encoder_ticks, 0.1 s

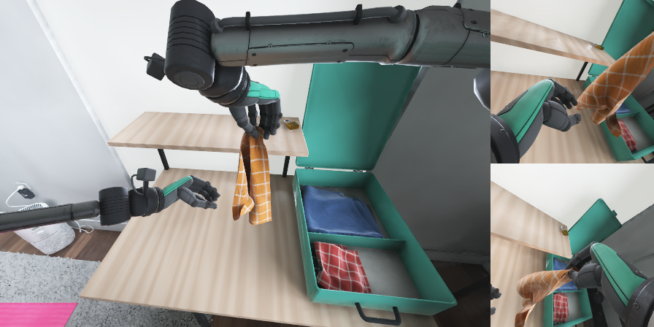R joints 116 9 -93 99 70 -109 104, 446 29 476, 14 -17 -98, 90 -39 20, 0, tips 14 49 121, 22 55 126, 4 55 124, -12 50 122, -28 52 110. L joints 82 81 -109 126 27 -8 115, 421 133 278, 5 -83 -56, -100 -8 1, 17, tips 15 -29 125, 21 -62 125, 4 -62 125, -12 -62 121, -28 -64 109. Torso joints 366. Base. Head 6 37. Camera 98 9 675, 77 8 -63, 11 -99 0
3373,2152,986,3177,2845,812,3235,0,14,49,121,22,55,126,4,55,124,-12,50,122,-28,52,110,2979,2969,806,3487,2356,1962,3351,17,15,-29,125,21,-62,125,4,-62,125,-12,-62,121,-28,-64,109,366,0,0,2048,2118,2473

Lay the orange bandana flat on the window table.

3373,2152,986,3176,2845,812,3235,0,18,67,111,20,39,119,5,50,122,-12,50,122,-28,52,110,2975,2969,808,3484,2354,1965,3352,23,15,-27,124,21,-67,125,4,-66,125,-12,-67,121,-28,-69,109,366,0,0,2048,2119,2475
